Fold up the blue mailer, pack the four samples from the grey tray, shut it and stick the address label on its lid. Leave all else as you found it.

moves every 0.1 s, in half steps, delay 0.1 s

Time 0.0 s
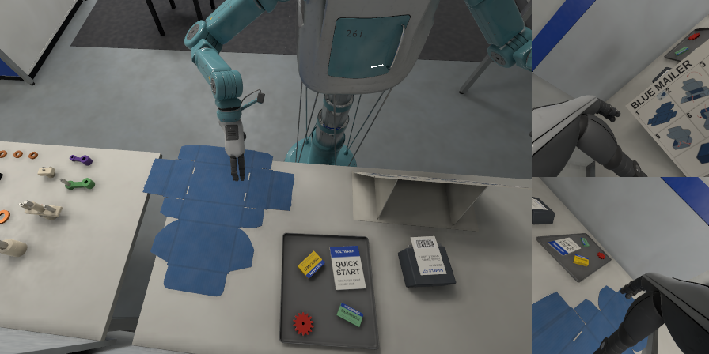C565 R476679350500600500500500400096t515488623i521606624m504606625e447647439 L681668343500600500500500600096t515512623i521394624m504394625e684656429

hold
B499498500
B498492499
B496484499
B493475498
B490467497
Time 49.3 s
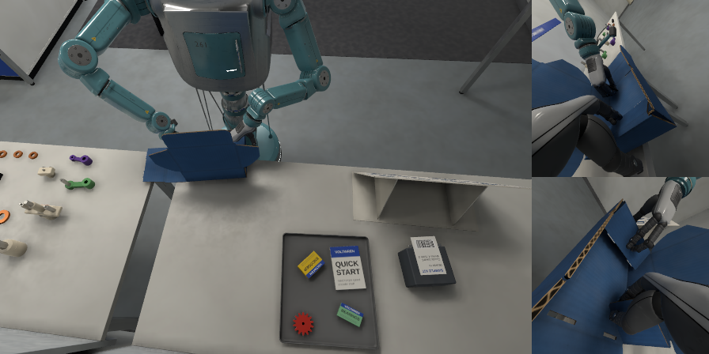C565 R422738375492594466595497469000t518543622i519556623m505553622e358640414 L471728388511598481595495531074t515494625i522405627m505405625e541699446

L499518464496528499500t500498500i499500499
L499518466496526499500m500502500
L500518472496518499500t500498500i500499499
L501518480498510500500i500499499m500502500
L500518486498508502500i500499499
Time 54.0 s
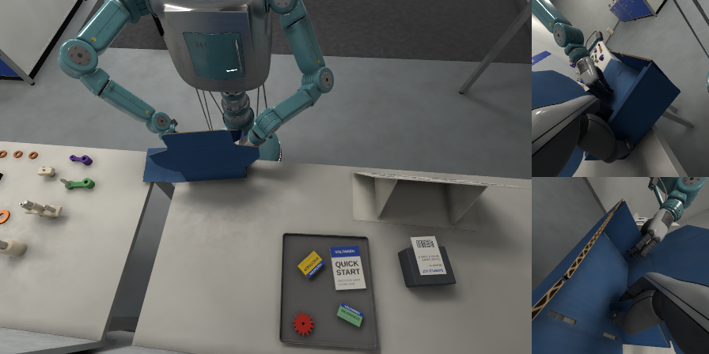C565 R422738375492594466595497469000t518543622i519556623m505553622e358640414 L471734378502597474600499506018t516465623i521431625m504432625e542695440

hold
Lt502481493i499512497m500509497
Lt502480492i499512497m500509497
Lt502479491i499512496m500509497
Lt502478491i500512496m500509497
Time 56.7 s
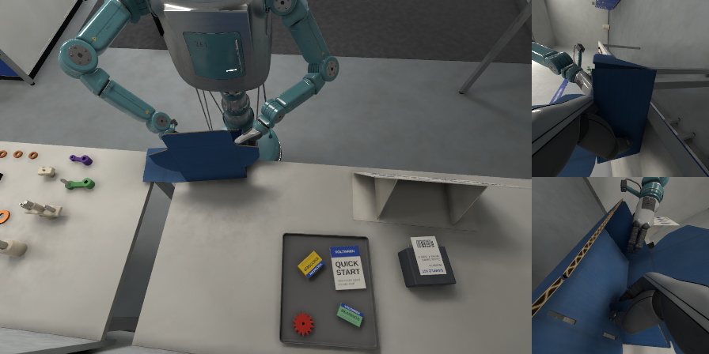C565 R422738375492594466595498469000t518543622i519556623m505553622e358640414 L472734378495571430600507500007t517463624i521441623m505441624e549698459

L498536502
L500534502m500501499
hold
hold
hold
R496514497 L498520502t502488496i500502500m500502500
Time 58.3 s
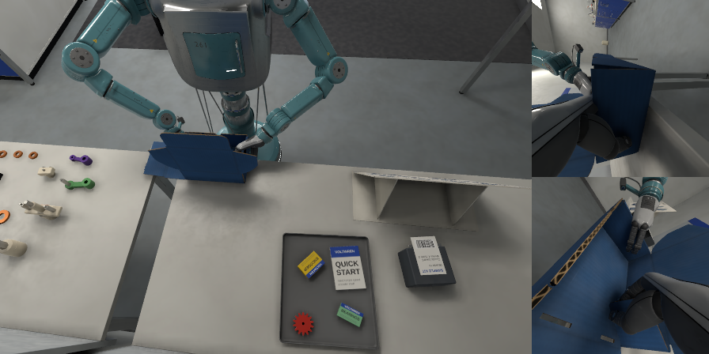C565 R424738375486594469589498454000t519543622i519556623m505553622e359642414 L472734371485571431599506484004t516461623i521442624m504442624e555690446

R502504500500502500500 L503512492494506501500
hold
Lt501479491
Rt499515494i500490497m500499500
R500498498t499505498i500497499
R500490498502498500500t500499500i500501500m500501500e496494501
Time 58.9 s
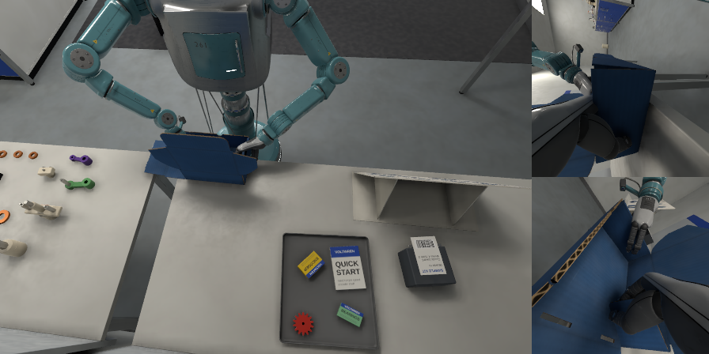C565 R424738376486594469588498453000t519543622i519556624m505553622e359642414 L472734370484571432598506483004t516461623i521442624m504442624e555689445

R500482500508494499500t500499500e492484503
R501480504514492498500t500499500i500502500m500502500e496470499
R501478506519490496500t500499500i500502500m500503500
R503482506519488496500t500499499i500502500
R513488496508490497500t498491500i501506501m500507501
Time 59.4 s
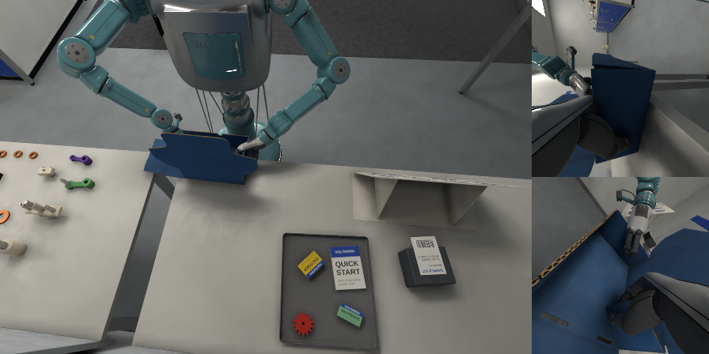C565 R424734377489597477591501458002t519540623i519558624m505555622e359637414 L472734370483571431598507482004t516461623i521442624m504442624e556688445

R526496485496492497500t497491501i501504501m500505502
R529500480488490496500t496486501i501507501m500509502 L502512498
R525500479487486492500t496490501i501504501
R517498482489482492500t496488500i501506500m500508501
R510500487489482492500t496491500i501503500
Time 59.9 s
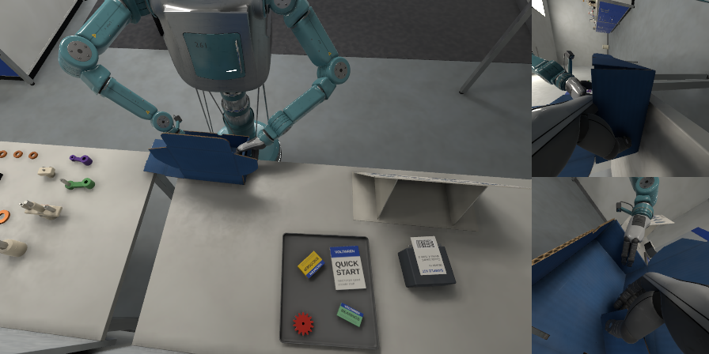C565 R430732374495596473595496468024t516526624i520566625m505564624e361637413 L473734370483571431598507482004t516461623i521442624m504442624e556688445

R508500489489484492500
R507502491491482493500t498496500i500503500m500503500 Lt500480492i499510496m500507497
R510500487490478497500
R510500485488476500500t499500500
R508502489492484501500t499502500
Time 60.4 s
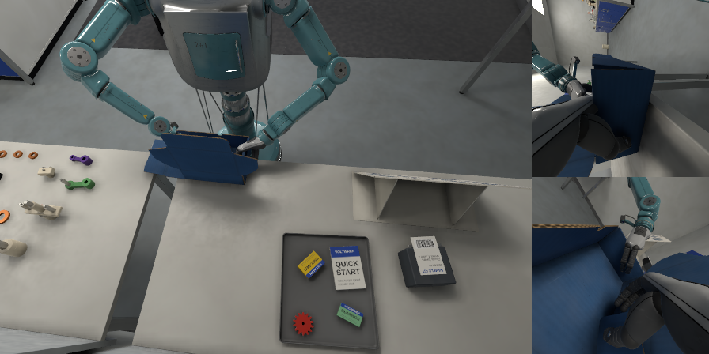C565 R433732371506593465598489485039t514516624i521571625m505571625e358642414 L473734370483571431598506482004t516461623i521442624m504442624e556688445

R503500496t500503500
R493494509506506499500t500504500
R485488520512512498500t500505500
R480484526517516496500t500504500
R479482523516518498500t500504500
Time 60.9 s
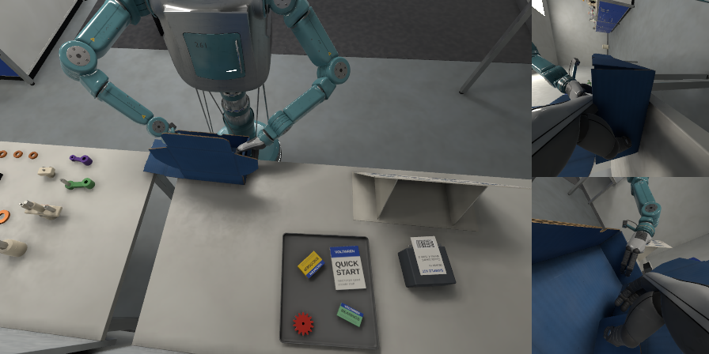C565 R432731372507594465599488488037t514519624i521571625m505571625e358640415 L473734370483571431598507482004t515461623i521442624m504442624e556688445

R476480517518524498500
R472478512520528499500t500502500
R467476508522532499500
R464476509520532501500t500497500i500503500m500504500
R456474526518534498500t500490500i500509500m500509500
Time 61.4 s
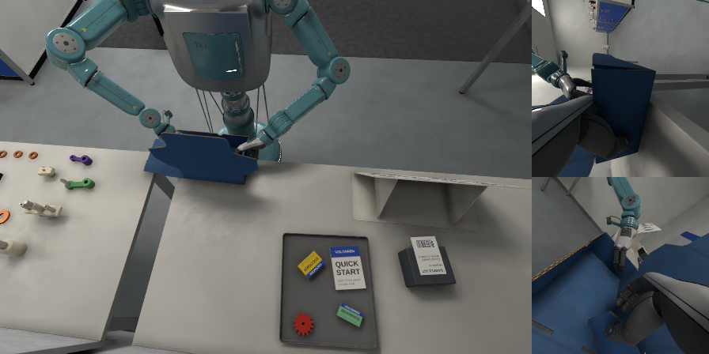C565 R425725377503598481593490464033t515523624i521571625m505571625e354631417 L472734370483571431598507482004t515461623i521442624m504442624e556688445

R445472547517534494500i500509500m500510500
R438472558517536492500t501492500
R442474557515536492500t501499500i500501500m500501500
R460482545513534496500t500495500i500504500m500504500e440516556
R476492531510534499500t500496500e454532544
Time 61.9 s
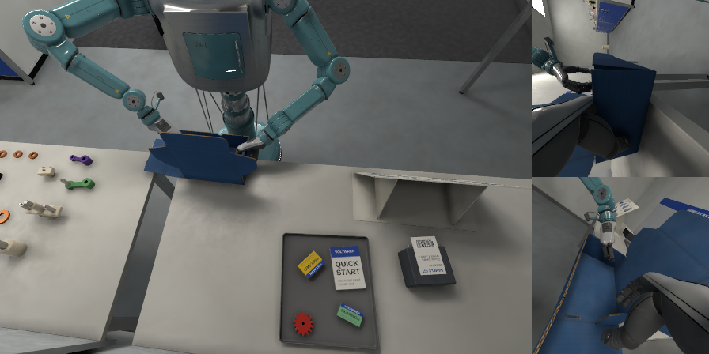C565 R410717390504600496574494433052t515513624i521580625m505581625e335627431 L472734370483571431598507482004t515461623i521442624m504442624e556688445

R483498524508536501500e467540534
R485498522506536499500e471540532
R485496520506536499500e476540531
R485498520508536499500e483534524
R485498520508536501500e490522515
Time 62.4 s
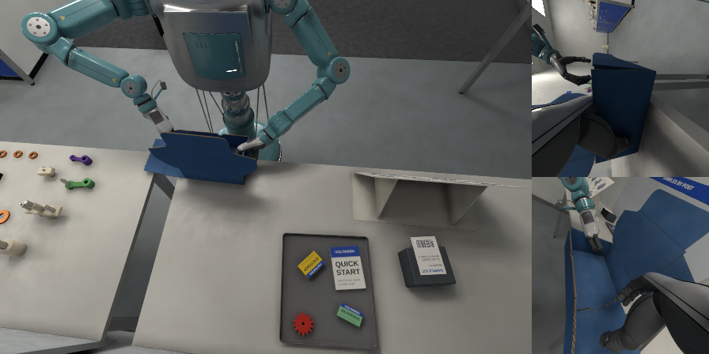C565 R405716397505600501548499413060t515509624i521584625m505585625e328637439 L472734370483571431598507482004t515461623i521442624m504442624e556688445

R487498520506534501500
R487496518506534499500
R488498516508536499500
R492502513506534501500
R501506508504532501500
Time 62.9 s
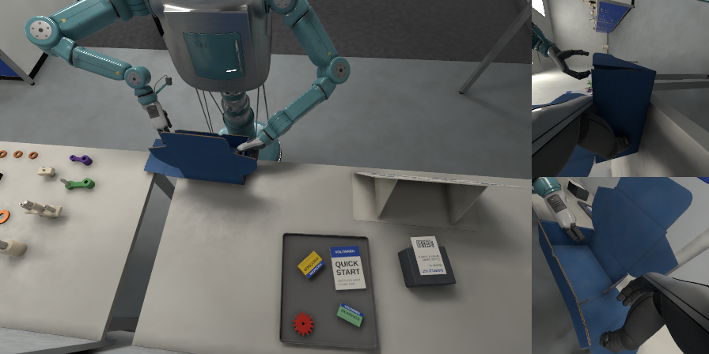C565 R402715402506600506521504402060t515509624i521584625m505585625e327639441 L472734370483571431598507482004t515461623i521442624m504442624e556688445

R503510505502530500500
R503510505502530500500 Lt499480491m501508496
R501510504502530500500
R501510504504530501500e519510476
R502510502504530501500e522510475
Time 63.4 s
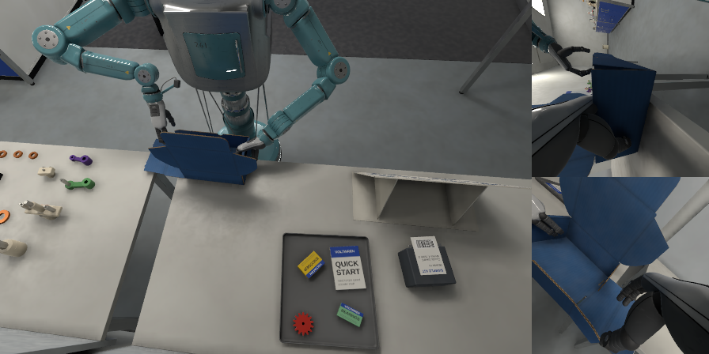C565 R402717404508599506490507401060t515509624i521584625m505585625e332645435 L472734370483571431598507482004t515461623i521442624m505442624e556688445

R502510502502528500500e521512479
R502506502500518500500
hold
hold
hold
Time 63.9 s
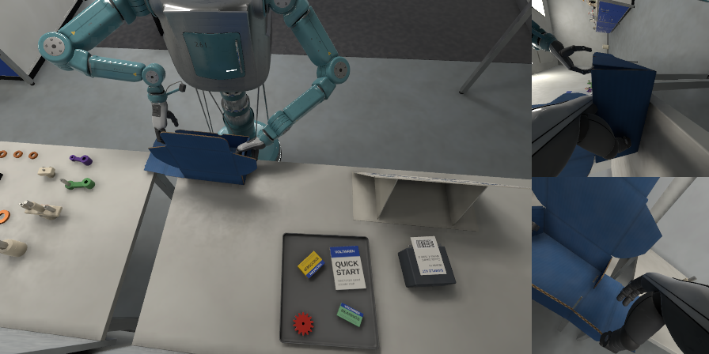C565 R402719405509599506474508404060t515509624i521584625m505585625e335646433 L472734370483571431598507482004t515461623i521442624m505441624e556688445

hold
hold
R500500500502500500500
hold
R502502498
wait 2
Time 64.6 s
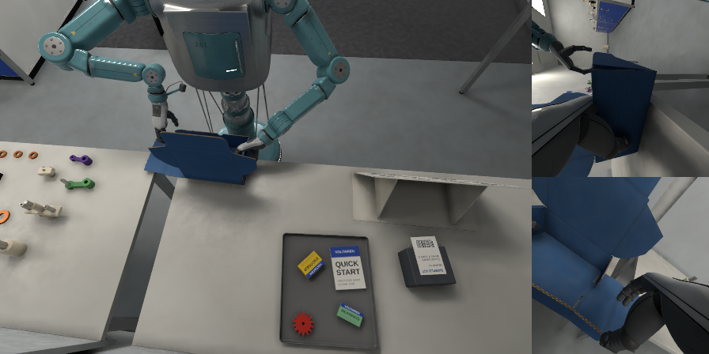C565 R402719405509599507474509404060t515509624i521584625m505585625e335646432 L472734370483571431598507482004t515461623i521442624m505441624e556688445

R502526502500502500500t500498500i500502500m500502500 Lt500481492i499511495
R503552506500504500500t500492500i500508500m500507500
R503570508500504500500t500492500i500509500m500508500
R503572506t500499500i500501500m500501500e515540496
R501554504t500498500i500501500m500502500
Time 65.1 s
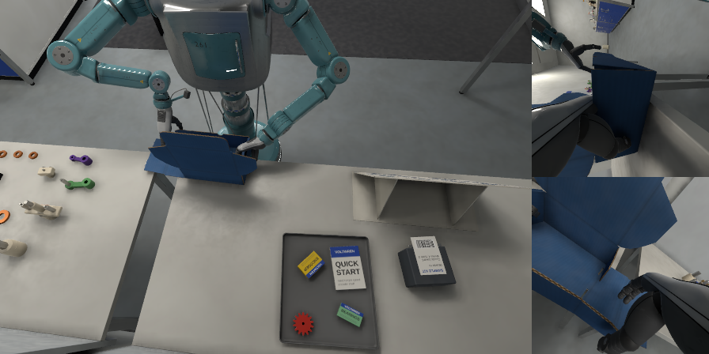C565 R403730407509599507472509405073t515503624i521591625m504591625e337652432 L472734370483571431598507482004t515461623i520442623m505441624e556688445

R500532502
R500520500
R501518496i500501500
R498512484
R496504473
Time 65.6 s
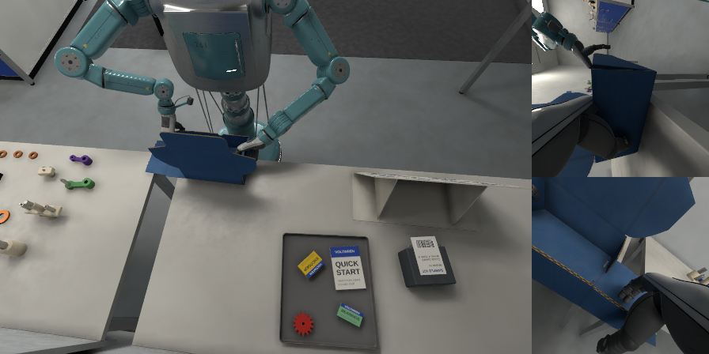C565 R403738406509599506472509404074t515502624i521591625m504591625e339657432 L472734370483571431598507482004t515461623i520442623m505441624e556688445

R494500467
R495500465
R495502465m499501501e505488491
R496502467
R497502479m499502501
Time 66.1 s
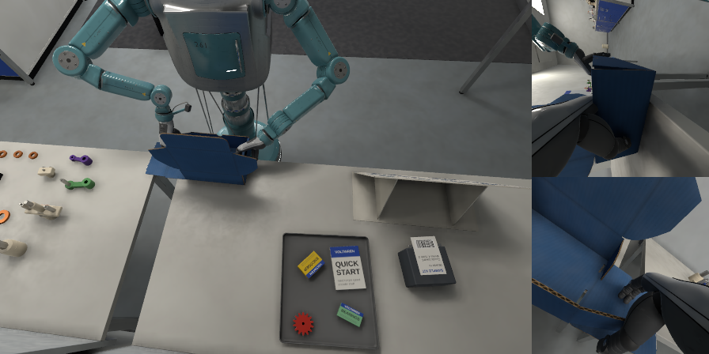C565 R402737398509599506472509404074t515502624i521591625m504590625e339656431 L473734370483571431598506483004t515461623i520442623m505442624e556689445

R497498494498498500500i500496500m500498500
R487482522489494494500t500505501
R475466547479488491500t501516500i500490500m501494499
R470464558477484489500t501526499i500484500m501491499
R472470559478484487500t501527497i500483499m500490499
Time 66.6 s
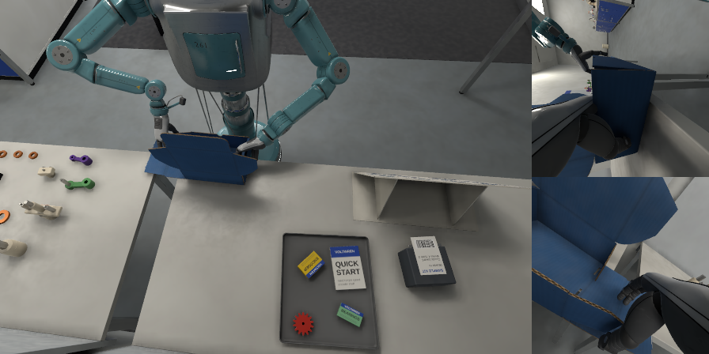C565 R397732404514599495479498402053t516515625i521581625m504585625e330654441 L472734370483571431598506483004t515461623i520442623m505442624e556689445

R476478555480484487500t499496499i500500501m500499500
R485486536t499492500i500503500m500497500
R494496513496496497500t499485501i500508500m500501501
L504512499496500499500
Ri500503500
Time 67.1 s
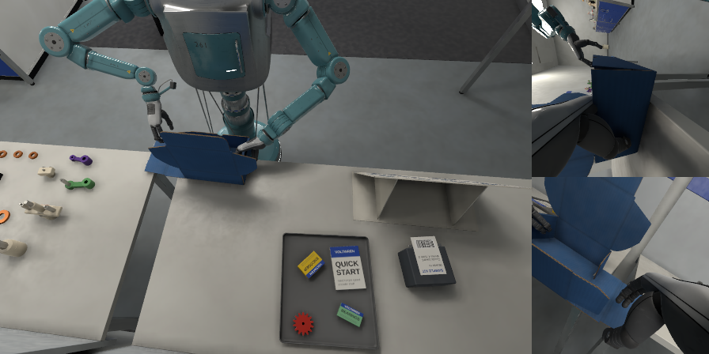C565 R394729411521597487486490401052t515514624i521580625m504581625e323653453 L472734370483571431598507482004t515461623i520442623m505442624e556688445

hold
L500500500500500500500
hold
L500502498
hold
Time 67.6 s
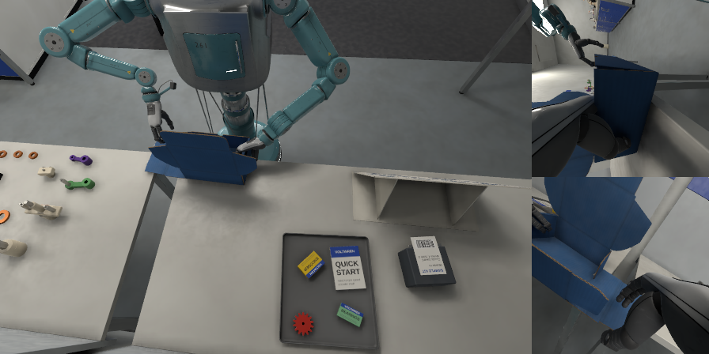C565 R394729411520597487486490401054t515512624i521581625m504581625e323653453 L472734370483571432598507483004t514461623i520442623m505442624e555688445

hold
R495496509496498497500 L502508502496500499500
R493492523490494497500 L503512505494502499500
R496500542480492495500e484516558 L503512505
R505508555473490494500e489532563
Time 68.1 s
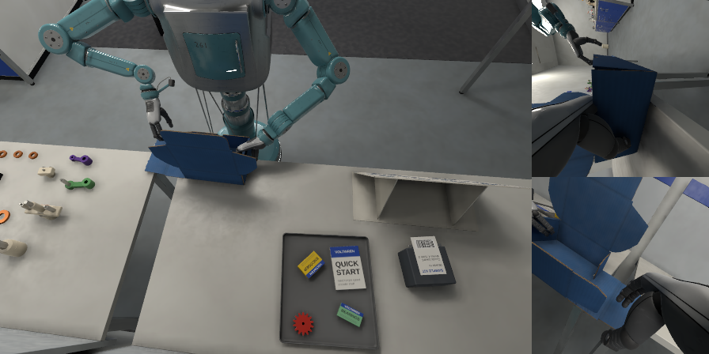C565 R393727414522596483489485402054t515512624i521581625m504581625e321652457 L472734370483570430598506482004t514461623i520442623m505442624e556689445

R508514564468490496500e494536558
R512514558468490496500
R529516536468498496500
R549518513469504494500
R559518498469508494500
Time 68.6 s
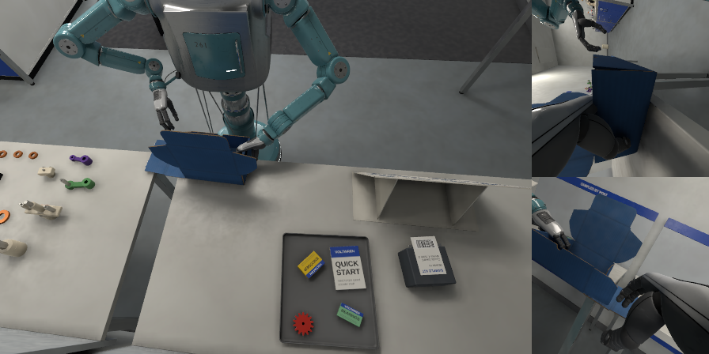C565 R399731426528585456492456410054t515512624i521581625m504581625e324667466 L472734370483570431598506482004t514461623i520442623m505442624e556688445

R555516495473508494500
R536510499482506496500
R514504498
hold
hold
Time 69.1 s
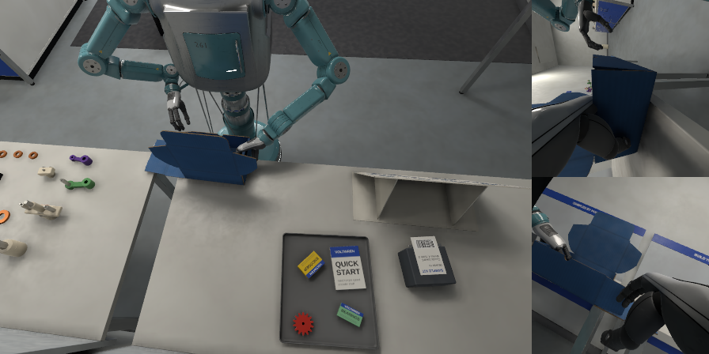C565 R407733425528577443486445418054t515512624i521581625m504581625e332679463 L473734370483570431598506482004t514461623i520442623m505442624e556688445

R499502478508498501500t500498500i500502500m500503500e494484483 Lt502483493i501509497m500507497
R496504453516494502500e488470472 Lt501486495i501506498m500506497
R494498441524492501500m500502500e480454471 Lt501489496i501505498
R496490443528492502500 Lt500491497i500504499m500505498
R504484444532490500500 L503512505t500492497i500503499m500504498
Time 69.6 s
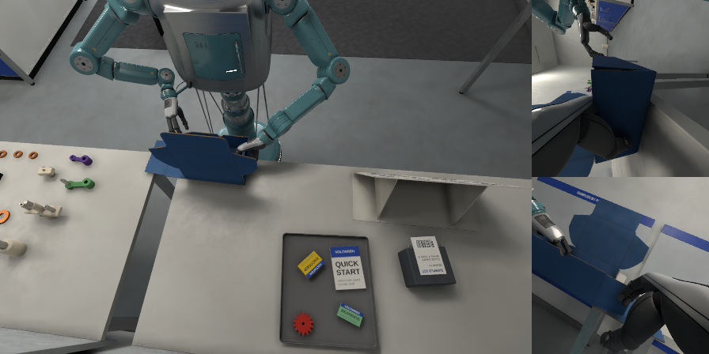C565 R406734416530584455491456411058t515510624i521583625m504583625e330674458 L473734370483570431598506483005t515462623i521442623m505442624e556689445

R511484445534488501500
R523484447532490500500m500501500 Lt500492498i500502499m500503499
R533486452530490502500t500498500i500504500m500503500 Lm500502499
R543488463529492506500t500497500i500506500e530474429 Lt500492498i500501500
R548490476525494509500t500501500i500502500m500499500e540480425
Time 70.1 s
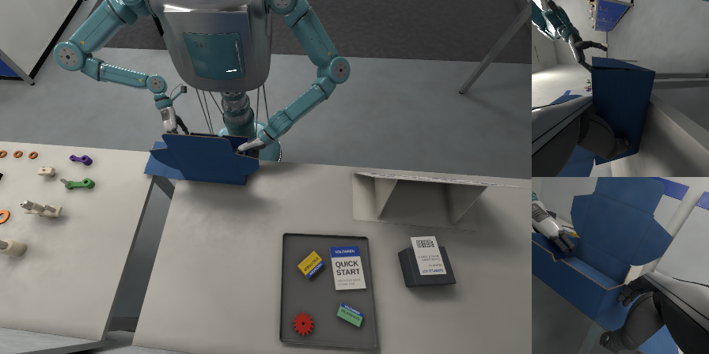C565 R412730404531594483500482402059t515509624i521583625m504585625e329663448 L473734370484570431598506483006t514462624i521442623m505442624e556688445

R553494485515496512500 Lt500493498
R552498491506498515500t501503500i501498500 Li499503499m500504499
R547500494500500514500t500505500i501495500m500495500
R541500497498500512500t500508500i500492500m500492500
R530502502497500510500t500501500i500499500m500499500
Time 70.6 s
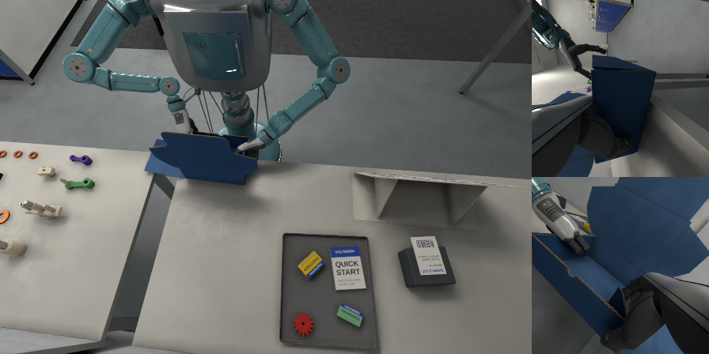C565 R425729402520598492503491400051t515514624i521580625m504580625e344664430 L473734370483570431598506482006t514462624i520441624m504441625e556688445

R522502503t500504500i500498500m500500499
R518500502499500504500t501506499i500497499m500500499e523502483
R516500502499500506500t501505500i500497500m500499500
R520500505497500508500t501506499i500496500m500498500
R521502509497500508500t500501500i500500501m500500501
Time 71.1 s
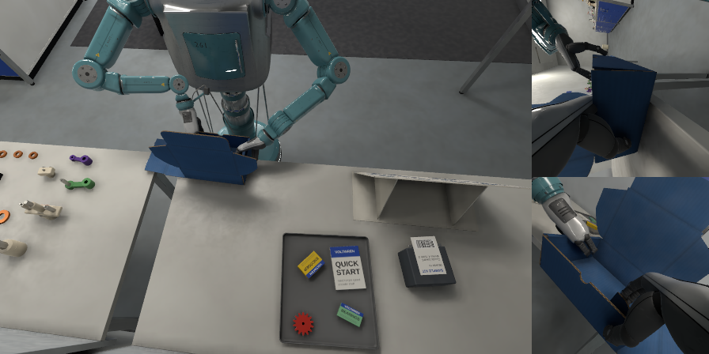C565 R430729403514599490504489401042t516520624i521576625m504578625e351666426 L473734370483570431598506482006t514462624i520441624m504441625e556688445

R517502506495500505500t500503500i500498500m500499500
R514500504495500505500t500502500 Lt501495499m500504499
R512500504495500503500t500508499i500493499m500494499 L502508502t500498500i500501500m500501500
R510500503495500503500i500493499m500494499 L502506502t500501500i500499500m500499500
Rt500507499i500493499m500494499 Lt500501500m500499500
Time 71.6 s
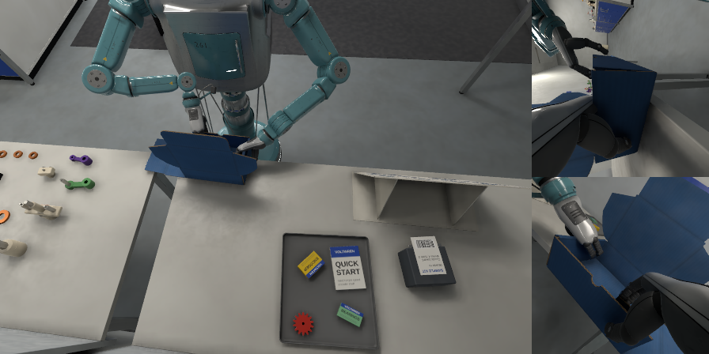C565 R433729404510599486504486401033t516525623i521573625m504575625e356669424 L473734370483570431598506482007t514462624i520441624m504441625e556688445

Rt500505499i500495499m500495500 Lt500502500i500498500m500498500
Rt500503500 L502506502t500503500i500497500m500498500
Rt500499500i500499500 Lt500508500i500493501m500494500
Lt501509500i500492501m500494500
Rt500499500 L502506500t501508500
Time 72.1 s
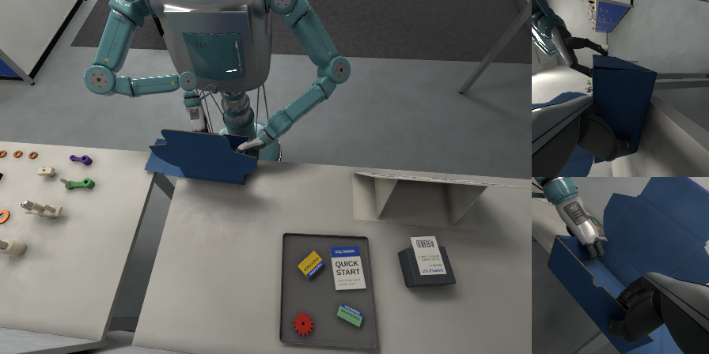C565 R433729404510599486504485401025t516528623i521568624m504569624e357669424 L473734370483570431598506482020t514469624i520434625m504435625e556688445

Rt500501500 Li501498500
Rt500501500i500499500 L502502502500500500500t500503500i501499500m500498500
L501480510508496497500t500506500i500496500m500494500
L500456518519490496500t500506500
Rm500499500 L499440520525488495500
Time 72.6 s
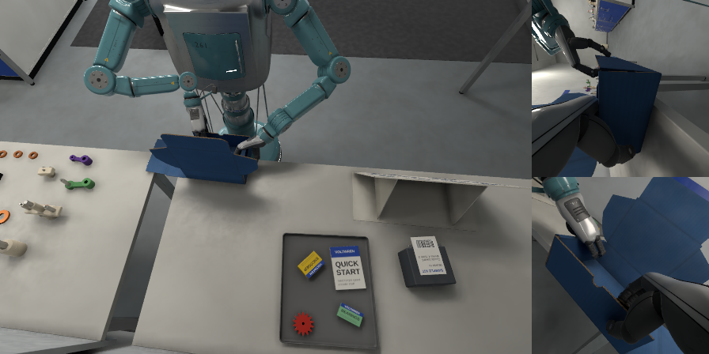C565 R433729404510599486504485401025t516528623i521568625m504569624e357669424 L473730373486575435599506486034t515477624i521428625m504428625e556688445

R500500500 L501440520527488494500
R497492494 L501440520529488494500
R489482488500500498500 L497444520529486496500t500503500i500497500m500498500
R479468489504502486500i500499500 L486464512526480500500t500509500i500492500m500492500
R471456494508502473500e432462527 L475490507524474501500t500510500i500490500m500491500
